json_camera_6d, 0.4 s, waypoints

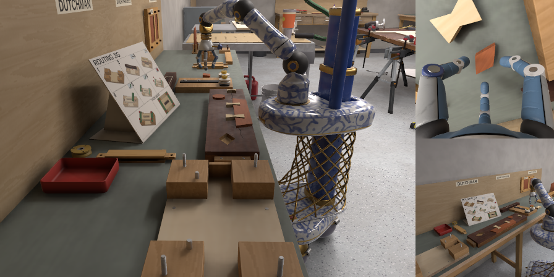R -7 -406 1894, 1 92 39, -90 18 -39, 61, tips 0 -39 147, 33 19 146, -33 19 147. Base. Camera 444, -1 -92 -40
{"arm": {"position": [-0.007, -0.406, 1.894], "rotation": [0.428, 0.352, -0.832, -0.904, 0.176, -0.390], "gripper": 0.061, "thumb": [0.000, -0.039, 0.147], "index": [0.033, 0.019, 0.146], "middle": [-0.033, 0.019, 0.147]}, "base": [0.000, 0.000, 0.000]}

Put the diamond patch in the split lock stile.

{"arm": {"position": [-0.008, -0.368, 1.912], "rotation": [0.416, 0.362, -0.834, -0.909, 0.170, -0.380], "gripper": 0.061, "thumb": [0.000, -0.039, 0.147], "index": [0.034, 0.019, 0.146], "middle": [-0.033, 0.019, 0.147]}, "base": [0.000, 0.000, 0.000]}
